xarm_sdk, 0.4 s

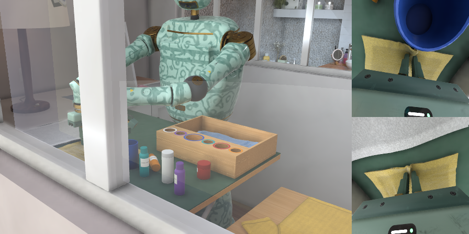R 590 -89 16, 0 0 -100, -100 4 0, 8. L 599 95 15, 0 -1 -100, 100 -5 1, 9. Base. Camera 1324 1026 517, -71 -64 -30, -67 74 1
right.set_servo_cartesian([590.4, -89.4, 15.6, -179.9, 0.1, -92.0])
right.set_gripper_position(64)
left.set_servo_cartesian([599.3, 94.6, 15.1, 179.7, 0.3, 87.3])
left.set_gripper_position(70)
base.move(0.0, 0.0, 0.0)

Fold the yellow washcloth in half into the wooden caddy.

right.set_servo_cartesian([590.9, -90.4, 16.1, -180.1, 0.0, -92.1])
right.set_gripper_position(55)
left.set_servo_cartesian([598.9, 95.5, 13.6, 180.2, 0.3, 87.3])
left.set_gripper_position(31)
base.move(0.1, 0.0, 0.0)
